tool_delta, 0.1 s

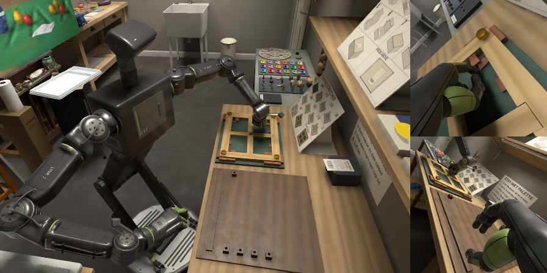R -113 774 521, 34 86 37, 59 -51 63, 36, tips 15 22 124, 24 72 125, 6 72 125, -10 40 66, -22 39 59. L 290 902 1208, -1 100 0, -19 0 -98, 0, tips 33 -78 94, 30 -109 121, 5 -40 64, -10 -37 59, -22 -37 54. Base. Camera 926, -2 61 79, 100 3 0

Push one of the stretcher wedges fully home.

R500500500500500500499t500500500i500500500m500501500r500500500l500500500 L494501495500500500500t500500500i499499500m500500500r500500500l500500500 B500500500
